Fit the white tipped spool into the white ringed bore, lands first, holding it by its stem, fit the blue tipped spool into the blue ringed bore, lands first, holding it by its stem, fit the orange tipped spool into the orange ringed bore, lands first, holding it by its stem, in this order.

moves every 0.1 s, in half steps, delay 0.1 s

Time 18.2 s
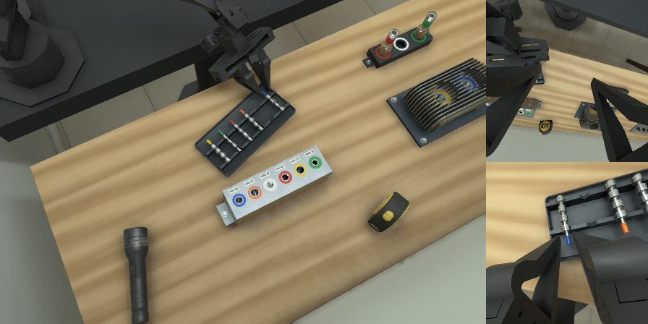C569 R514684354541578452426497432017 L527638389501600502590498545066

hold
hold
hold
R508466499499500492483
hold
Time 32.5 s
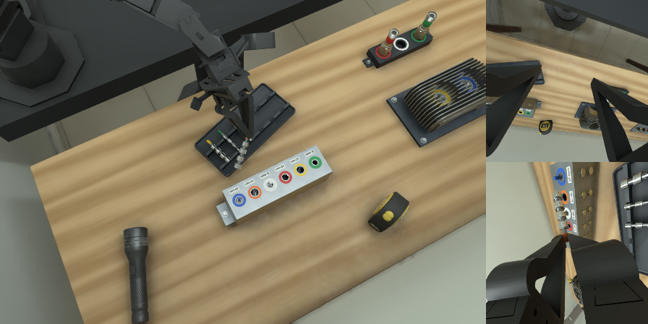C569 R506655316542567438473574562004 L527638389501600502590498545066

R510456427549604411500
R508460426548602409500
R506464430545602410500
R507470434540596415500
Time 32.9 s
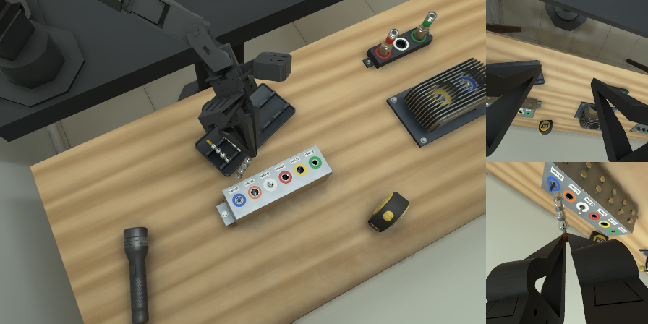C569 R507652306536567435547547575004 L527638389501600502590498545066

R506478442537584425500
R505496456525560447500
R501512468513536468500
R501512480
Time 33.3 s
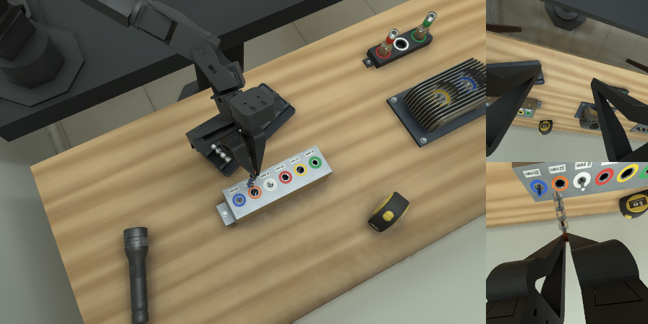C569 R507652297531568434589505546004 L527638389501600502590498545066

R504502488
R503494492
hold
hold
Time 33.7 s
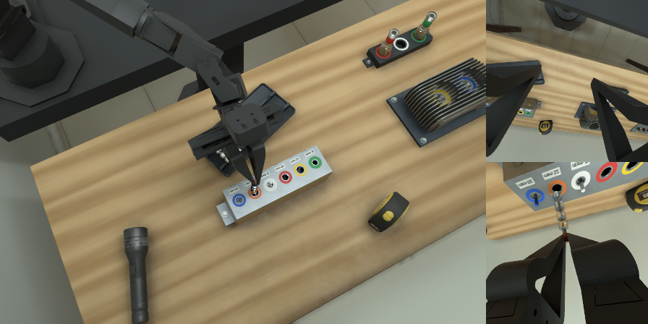C569 R507656296530568434592499540004 L527638389501600502590498545066

hold
R501488496
R502492498497500495500
R504494499497498495500
R504496501
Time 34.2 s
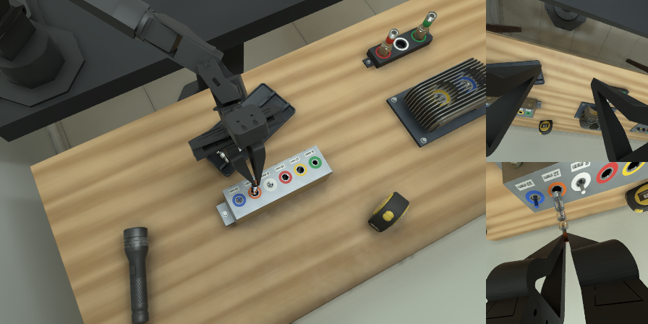C569 R507657296530568433592498540004 L527638389501600502590498545066

R506496501
R504496501
R504494501
hold
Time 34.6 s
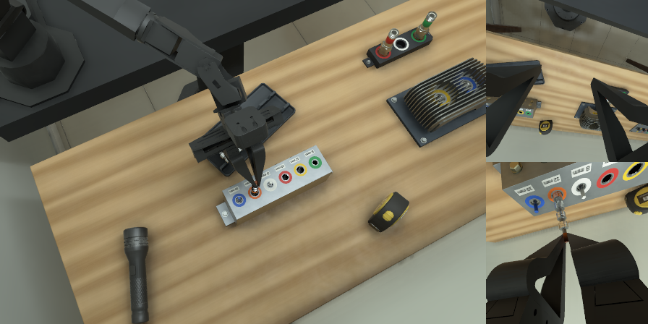C569 R507658296531568433591498540004 L527638389501600502590498545066

R504490501496500497500
hold
hold
R504492503498498498500
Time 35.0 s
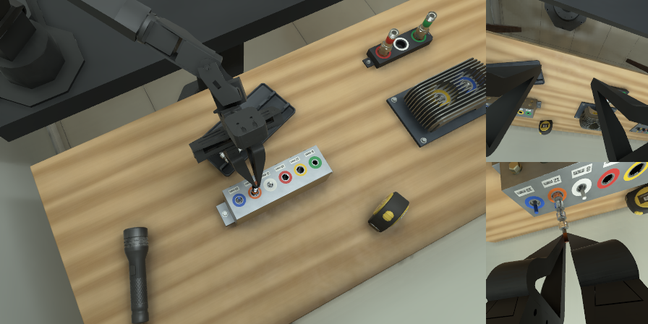C569 R507659295531567433592498540004 L527638389501600502590498545066

R504494503
R504498503
R504502503498498498500
R504504503
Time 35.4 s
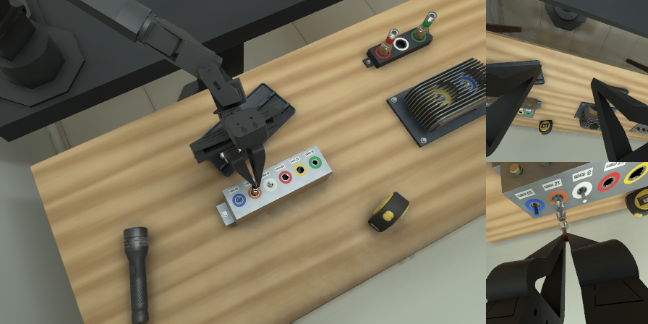C569 R507659296531567433591498541004 L527638389501600502590498545066

R504508503
R504512503498498498500
R502514502
R504514503
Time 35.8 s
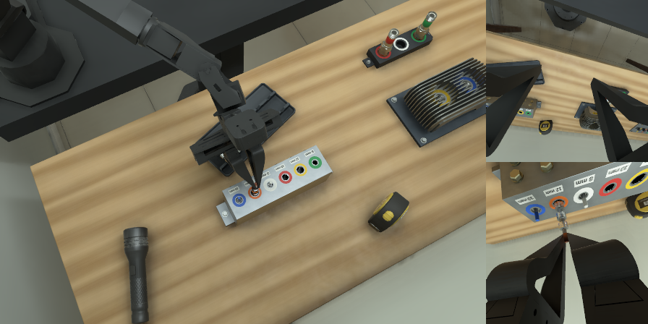C569 R507661296532567433591498541004 L527638389501600502590498545066

R502516502
hold
hold
hold
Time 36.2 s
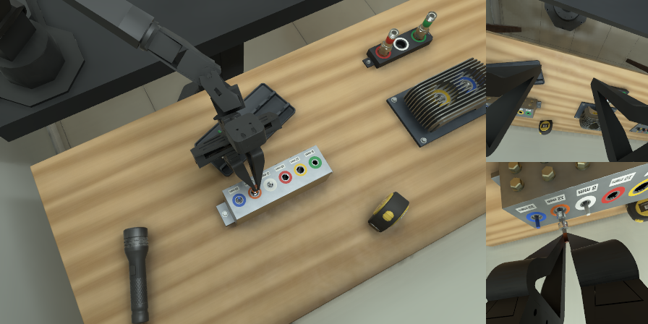C569 R507664295532566432591498542004 L527638389501600502590498545066

hold
R504502503
R504506503
R504512503
R502510502498500498500
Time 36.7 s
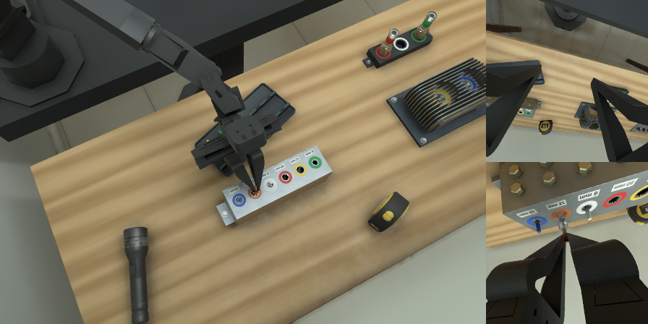C569 R507666295532567433591499541004 L527638389501600502590498545066

R502510502
R500510502
R500514500498502498500
R500516498
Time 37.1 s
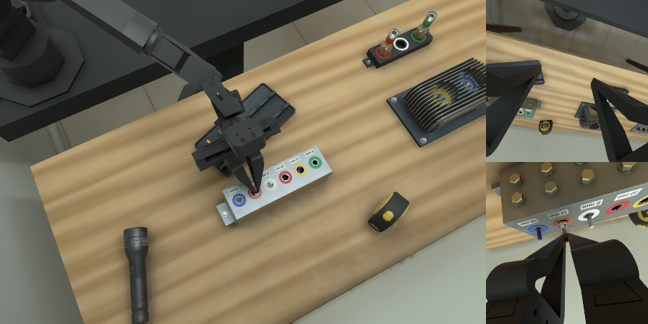C569 R507668295532566432591498541004 L527638389501600502590498545066

hold
hold
hold
R502490500500502500513
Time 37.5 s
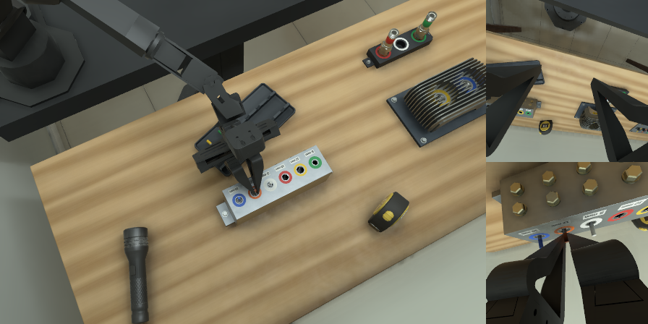C569 R507670295532566432591498541004 L527638389501600502590498545066

R502486500502502500500
R504484501
hold
R509478497
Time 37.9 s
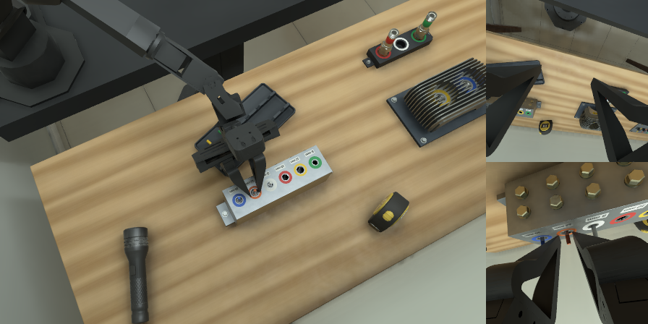C569 R507671295530568433592499540017 L527638389501600502590498545066

hold
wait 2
R513448496495500491500
R515418496494500489500
R513394504
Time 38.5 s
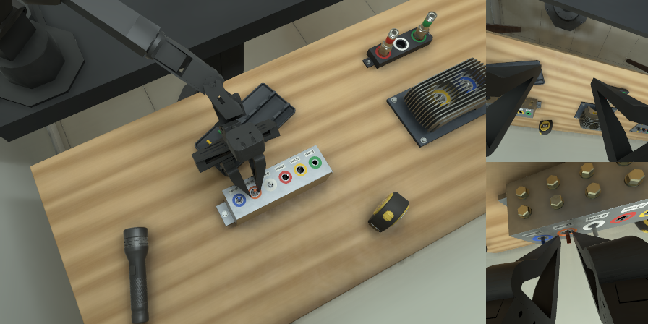C569 R507671295529568433592499539017 L527638389501600502590498545066

R512374516494498489500
R503368533
R494372546497498491500
R490384549497498491500
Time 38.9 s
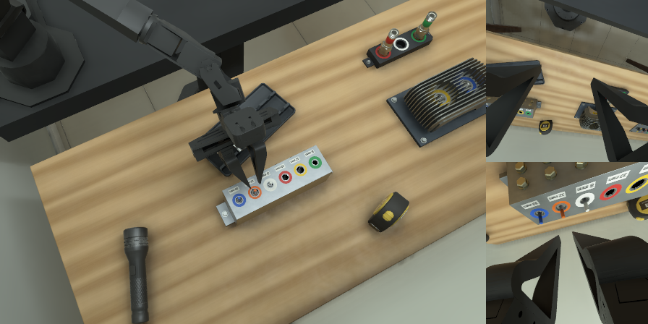C569 R506660298530567432592499539017 L527638389501600502590498545066

R486400546
R488420535
R490438523
hold
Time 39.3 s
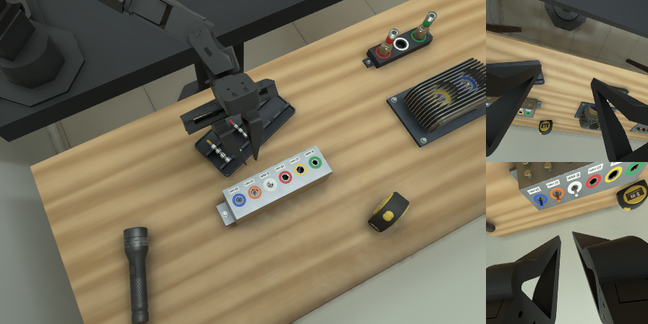C569 R504650304530567433592498540017 L527638389501600502590498545066

hold
R499462506
hold
hold
